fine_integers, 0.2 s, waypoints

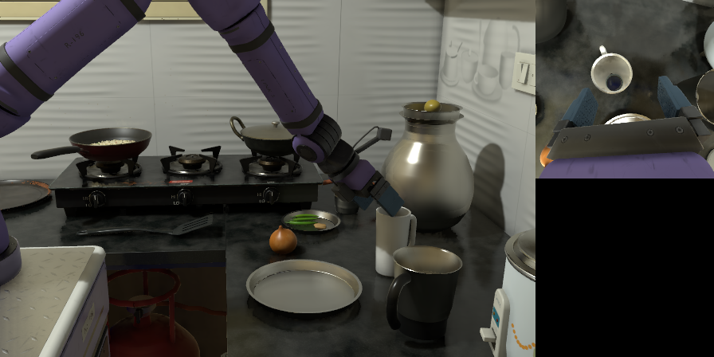R 385 -815 164, 6 -69 -72, -93 -29 21, 94. Camera -677 -515 541, 95 -7 -29, -7 -100 0
38452,-81491,16384,20463,-13828,6237,9354

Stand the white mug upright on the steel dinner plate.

38155,-81185,15220,19816,-11959,7614,9400
